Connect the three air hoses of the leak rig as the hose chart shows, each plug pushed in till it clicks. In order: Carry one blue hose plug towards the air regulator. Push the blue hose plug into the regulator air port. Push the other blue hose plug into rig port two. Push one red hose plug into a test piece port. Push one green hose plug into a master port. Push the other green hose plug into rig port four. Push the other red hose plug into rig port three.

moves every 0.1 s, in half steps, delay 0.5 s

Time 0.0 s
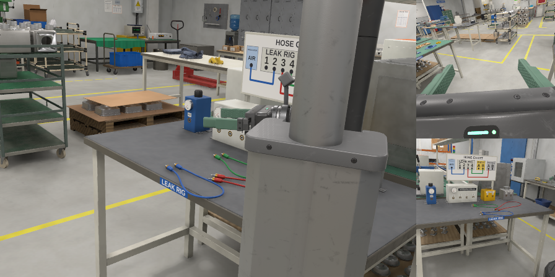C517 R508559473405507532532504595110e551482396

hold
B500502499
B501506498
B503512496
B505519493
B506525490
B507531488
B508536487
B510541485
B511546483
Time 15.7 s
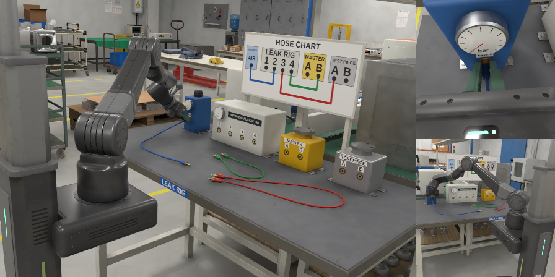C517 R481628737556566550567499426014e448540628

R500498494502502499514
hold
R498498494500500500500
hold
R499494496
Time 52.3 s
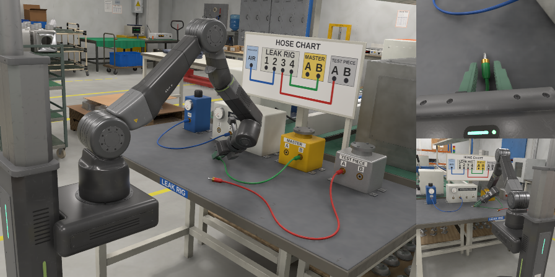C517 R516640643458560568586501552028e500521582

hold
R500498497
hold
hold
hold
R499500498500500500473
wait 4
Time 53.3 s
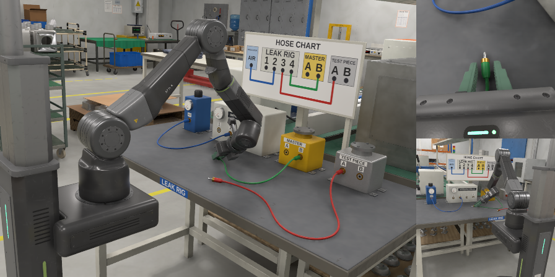C517 R517640643459560568586500552028e500521582

hold
R500490500502502499500
R501474502502504496500
R505460503498512491500
R512454505495526488500
R519456507492538485500
R524464509488546484500
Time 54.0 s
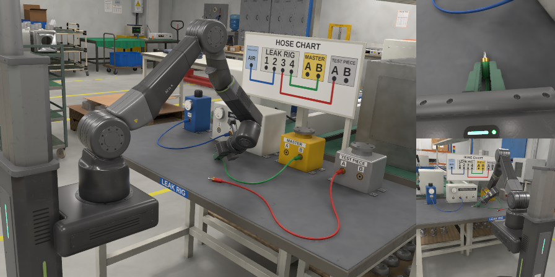C517 R517640643458560568586501552014e501521582

R528472510488552484500
R531478508490556485500
R532484506492558485500
R533486508494556484500
R533490508495556483500
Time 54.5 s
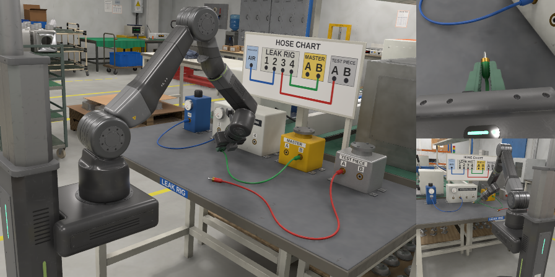C517 R520631644476565572593494536014e492511578

R535492509498558483500
R536496511503556482500
R539500514505554482500
R540504515505548482500
R538508520507540483500
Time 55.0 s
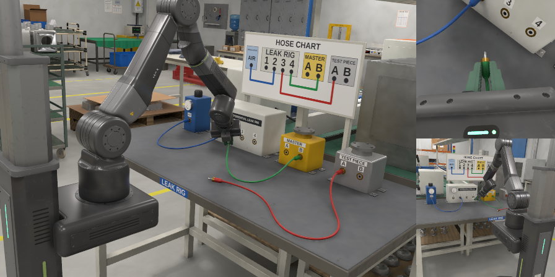C517 R528626646522571567598482487014e478502577

R534512518505530488500
R526514517505516493500
R516510510502508496500
R505504503
hold
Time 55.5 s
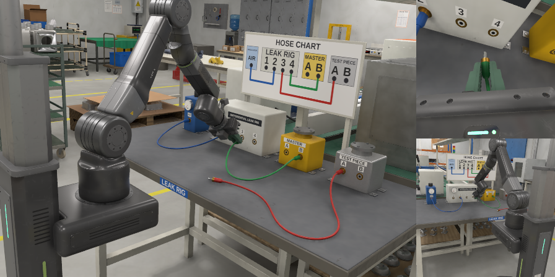C517 R538625650561564547576470442014e472505587

hold
hold
R507498505501498502500
R512498511
R516498512498498501500
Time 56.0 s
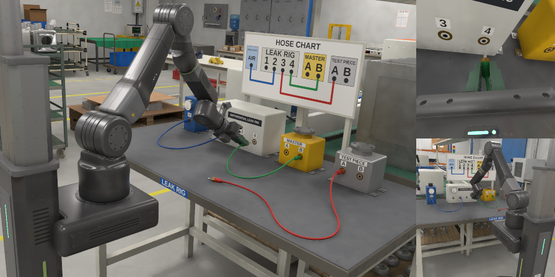C517 R544629654572558538564467431014e474511595

R517496514
R519496515
R519498518
R523500520
R527498524
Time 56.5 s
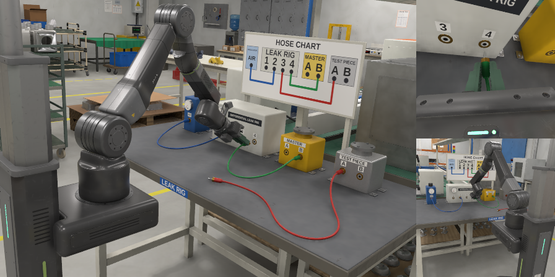C517 R546629655571559539565467431014e475512595

R528498526
R532498528
R527498524
hold
hold
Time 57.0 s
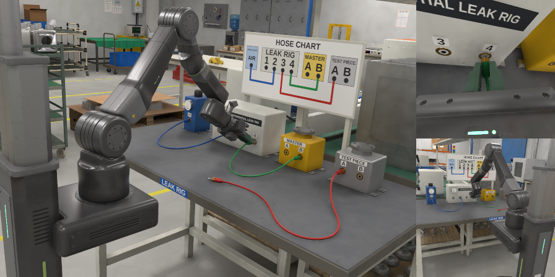C517 R551628660571560538565467432014e478514595

R523498520
R513498512
R505498503
R502498499
R497498497
hold
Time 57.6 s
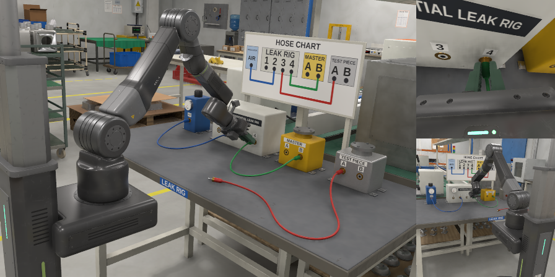C517 R552628661570561537565467432014e480515595

hold
R499496496500500500514
hold
hold
hold
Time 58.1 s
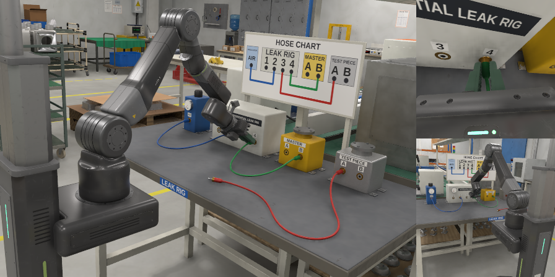C517 R552628661570560538565467432014e479514595

R497496497
hold
R497498497
R491490489500498500500
R483480478500494500500
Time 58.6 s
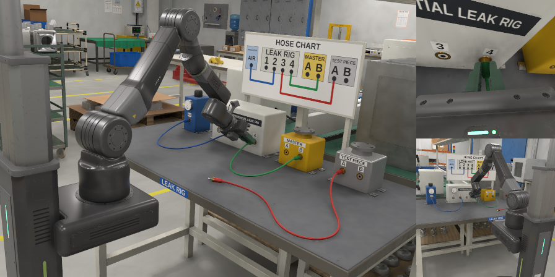C517 R552628661570560539565467432020e479514595

R474470461496486501500
R467468444493478504500
R464466425490466504500
R462468411488454505500
R462470405488448505500
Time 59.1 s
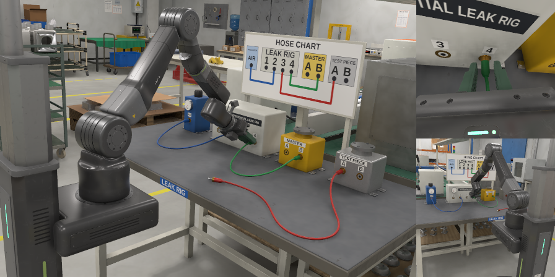C517 R551628660570560539566467432028e478513594

R467476404488446505500
R471484406490446504500
R475490408490446504500
R479492412491444505500
R482496415491444508500
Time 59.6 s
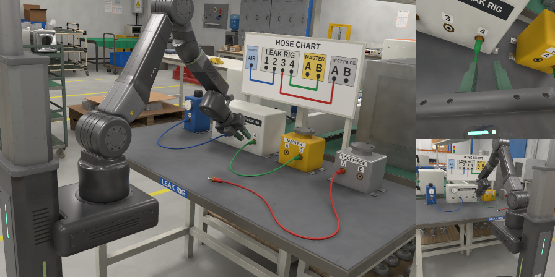C517 R542619644557564551581465454028e474501579

R487500418491444508500
R489502424492444509500
R491506429494446511500
R493508432494446511500
R496512435493446514500
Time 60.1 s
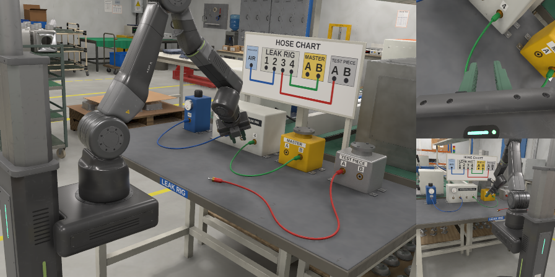C517 R535615619525571566594466502028e474493559

R499514438496446517500
R498516440496446520500
R498520446496448520500
R498524452496452522500
R497526457496454522500
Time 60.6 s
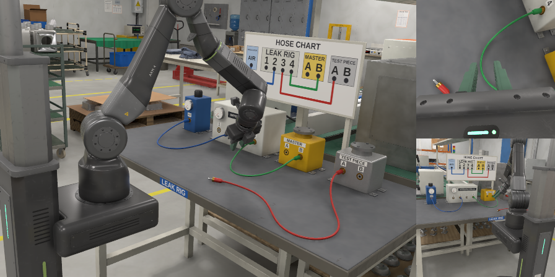C517 R532615599485576563583475550028e484496552

R497526466496462522500
R493526477496472520500
R491526487496482514500
R490522495498488510500
R493512498
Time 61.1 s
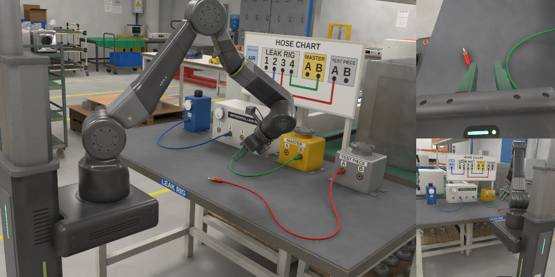C517 R532620584445571543553490584028e501508553

hold
R497500500
hold
hold
hold
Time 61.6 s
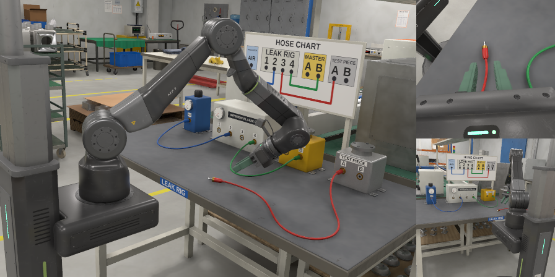C517 R530627578426562526532499595028e512521558

hold
R498498501
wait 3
R484504506498500501500
R471508509
R457516514
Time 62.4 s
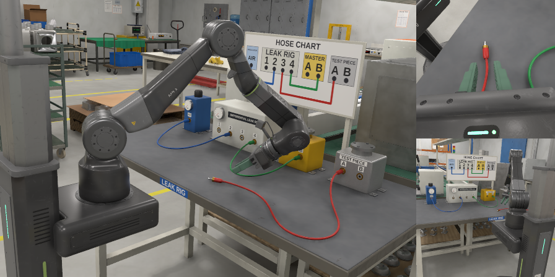C517 R530628578426562525532499595028e512521558

R449522515
R452528515
R460528511
R470528508
R480526507
R486522505
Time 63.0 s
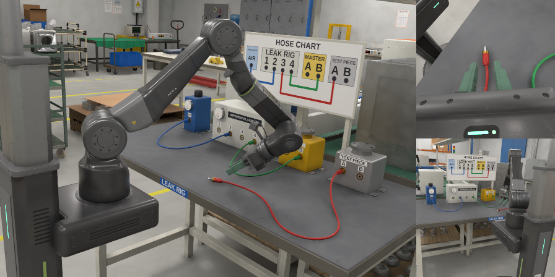C517 R524631580425561525532500595028e511520560

R490516504
R493508501
hold
hold
R497498500500500500473
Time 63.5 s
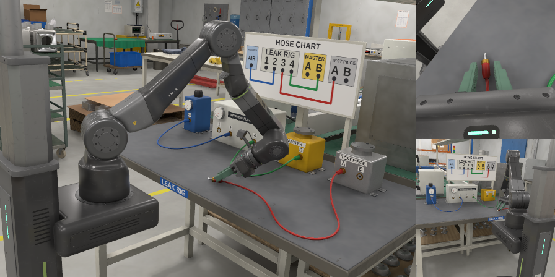C517 R516639583425561525532500595028e511522564

hold
hold
hold
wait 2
R500498500
R500484503500502497500
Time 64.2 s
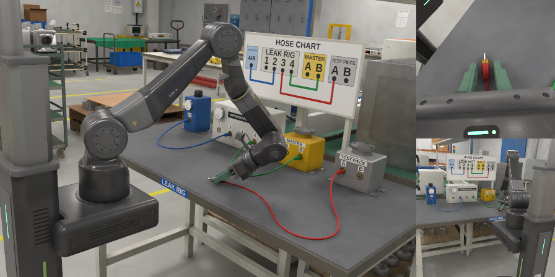C517 R515640583425561525532500595028e512523565

R500470506501506492500
R500456518501514483500
R502452533502522477500
R504454550502534475500
R505462560503544473500
R507468566503548476500
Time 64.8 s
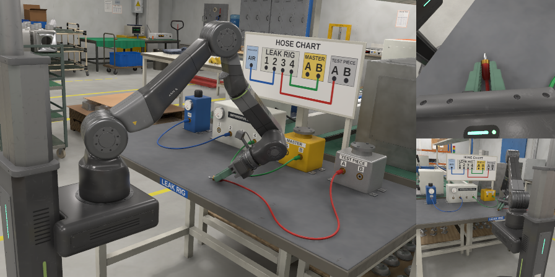C517 R515638584426562526533500594014e511522564

R507474568503552479500
R507480571503554482500
R508484573504554483500
R508486573504554486500
R508488573504554489500
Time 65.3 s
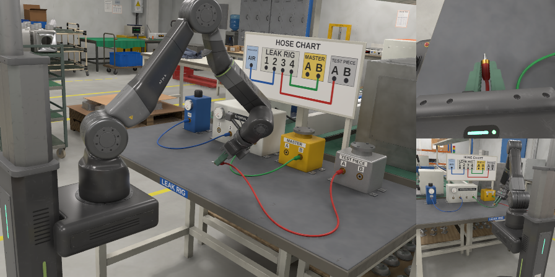C517 R516627595451575545557489581014e496506561

R508490576506556492500
R509492577508556493500
R509494574509556495500
R511496576509556495500
R511500576510554496500
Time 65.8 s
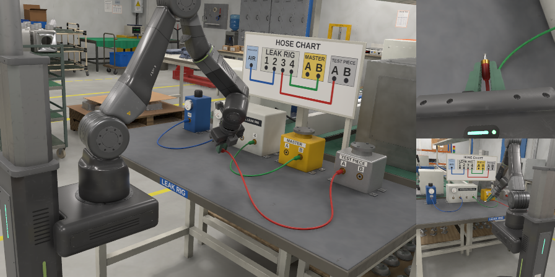C517 R519623615490579561587477544014e480497561

R512500575511552498500
R511500565511546498500
R511500555510538496500e495518539
R511502549509536498500e501520534
R516506555513538499500
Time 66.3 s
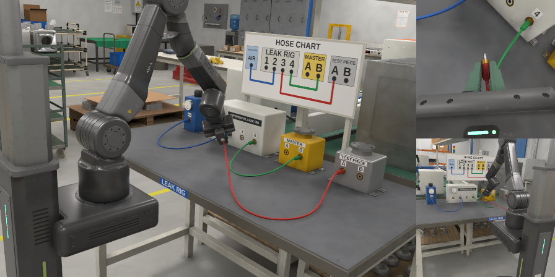C517 R522622635526574562596471494014e471495569

R520510565516544500500
R524514567514540498500
R525520556511532498500
R521518540509520498500
R517514525504510499500
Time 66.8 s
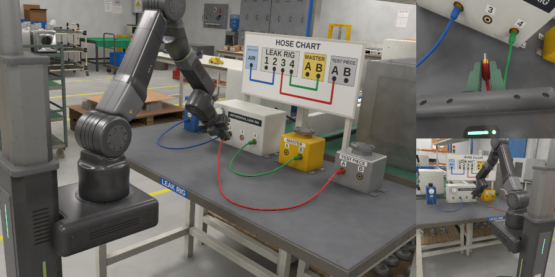C517 R525623651551568553584472454014e468500582

R512506511503504500500
hold
hold
R499498498
hold
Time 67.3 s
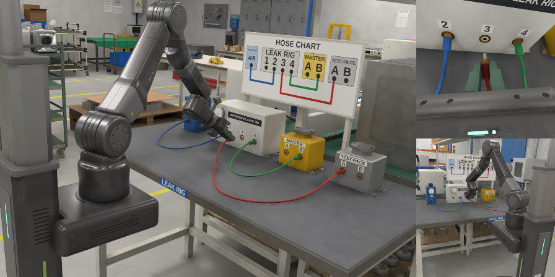C517 R531628666566562543567477430014e469510597

R504498502
R511496506
R518496511502502499500
R520498514
R520498517
R520498517
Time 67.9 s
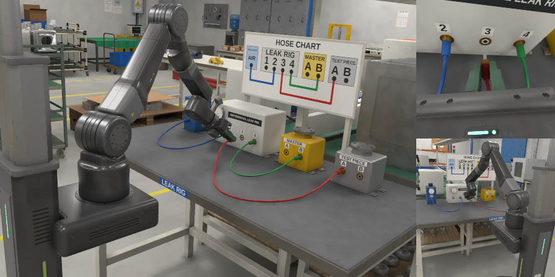C517 R532629667566562543567478429014e470512598

R523496520
R525498523
R528498526
R529498527
R525498523
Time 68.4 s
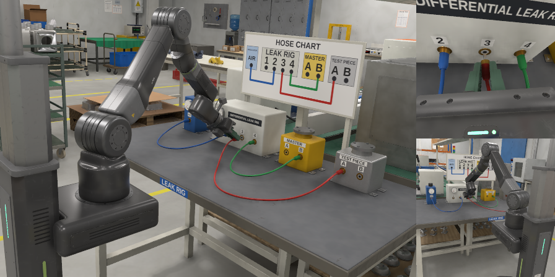C517 R537628671567561542566478428014e472514599

hold
hold
hold
R516498515
R507498505
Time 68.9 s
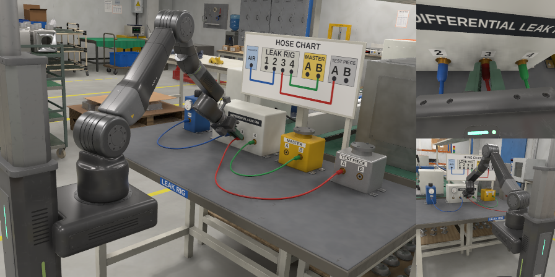C517 R540628674566563541566477428014e475516600

R500498500
R497498497
hold
hold
R500498497502500499540
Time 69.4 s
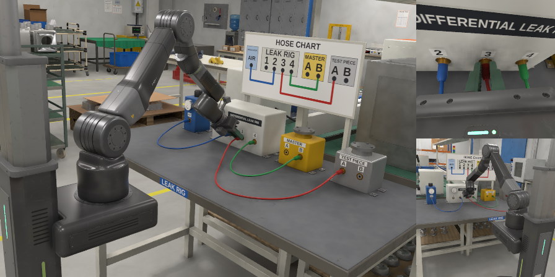C517 R540628674566563541566478428014e475516600

R497498497502500499540
R497498497499500498540
R497498497500500500540
R497498497500500500540
R500496497500500500525
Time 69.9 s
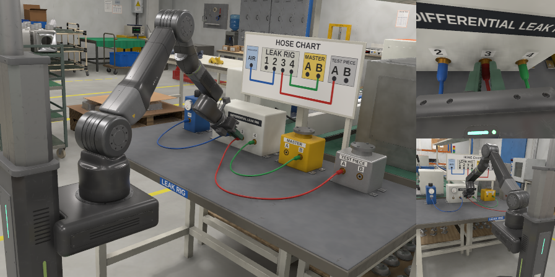C517 R540628674567562542566478428014e474516600

hold
hold
R499500498
hold
R499498498
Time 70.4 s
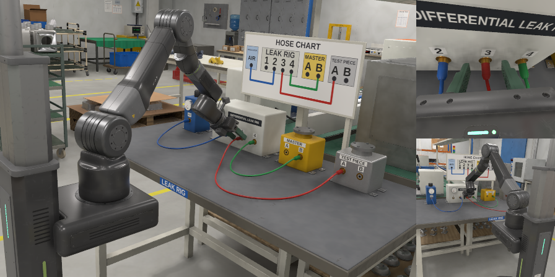C517 R540628674567562542566477428054e474516600

R493490492
R485480486
R477468477502498499500
R469456471
R461446462502498499500
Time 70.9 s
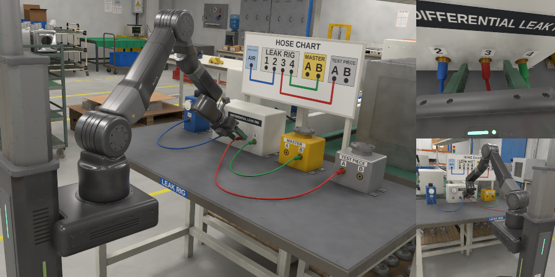C517 R540629674567562542566478428060e474516600

R455438457502496499500
R452436454502496499500
R453436456502498499500
R459444462503498500500
R467452468504498499500
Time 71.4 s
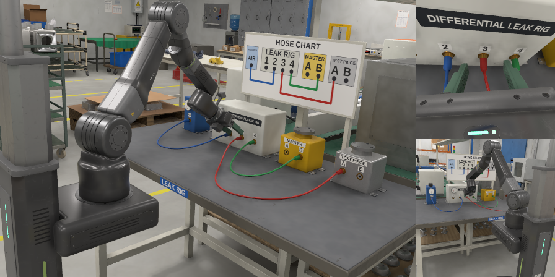C517 R535621669567561543567478429060e470510595

R476466476503498497500
R484476485502498499500
R492486491
hold
hold
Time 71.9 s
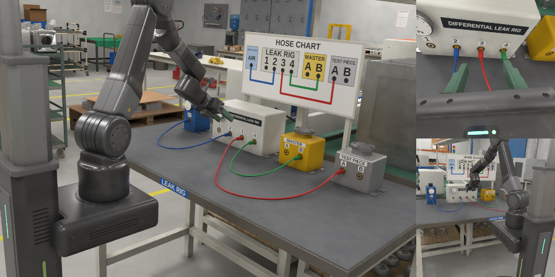C517 R523605658566559546568479430060e459496580

hold
hold
hold
R499498496
hold
hold
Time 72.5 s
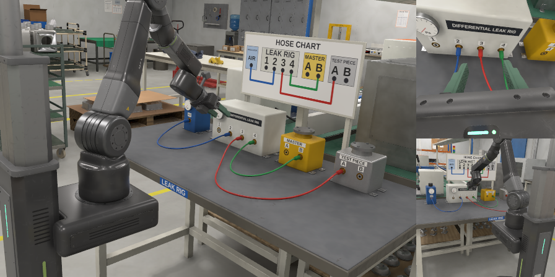C517 R520601655566558548569479431060e455492574

R500498497
hold
hold
hold
hold
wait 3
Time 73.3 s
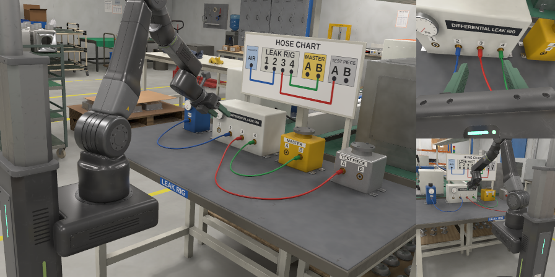C517 R520601655566558548569479431060e455492574

hold
hold
hold
hold
hold
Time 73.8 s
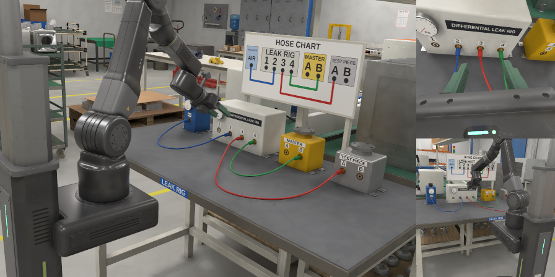C517 R520601655566558548569479431060e455492574

done
